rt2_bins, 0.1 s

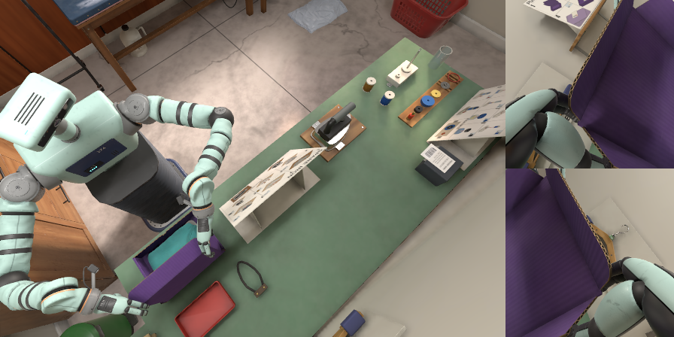R 640 -135 243, 33 10 -94, 74 59 32, 49, tips 12 9 104, 18 69 105, 3 70 105. L 637 138 243, 32 -9 -94, -76 57 -32, 52, tips 12 -6 105, 17 -69 105, 4 -72 105. Base. Camera 804 227 1078, -31 20 -93, 64 77 -5

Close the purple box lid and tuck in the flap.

0 126 132 127 132 128 130 176 128 123 128 128 131 128 128 129 129 126 124 127 124 128 125 190 128 119 126 128 134 127 128 132 127 128 128 128
